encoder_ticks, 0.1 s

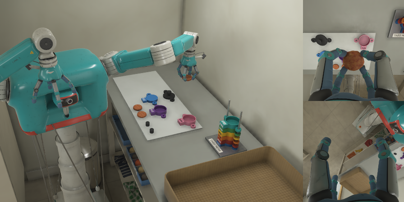R joints 113 40 -52 91 120 -116 -2, 346 -78 1313, 0 0 -100, 0 100 0, 126, tips 0 -73 123, 72 0 123, 0 72 123, -72 0 123. L joints 110 43 100 108 -113 -82 90, 148 646 1117, 0 0 -100, 80 60 -1, 48, tips 0 31 123, 31 0 123, 0 -31 123, -31 0 123. Torso joints 492. Base. Camera 1391 -237 1925, -74 40 -54, 47 88 0
3333,2501,1457,3078,3415,731,2022,126,0,-73,123,72,0,123,0,72,123,-72,0,123,3297,2533,3181,3281,762,1121,3075,48,0,31,123,31,0,123,0,-31,123,-31,0,123,492,0,0,2048

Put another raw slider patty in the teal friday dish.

3333,2502,1457,3079,3415,731,2023,126,0,-73,123,72,0,123,0,72,123,-72,0,123,3294,2511,3189,3195,762,1082,3175,34,0,26,122,25,0,121,0,-24,121,-24,0,121,492,0,0,2048
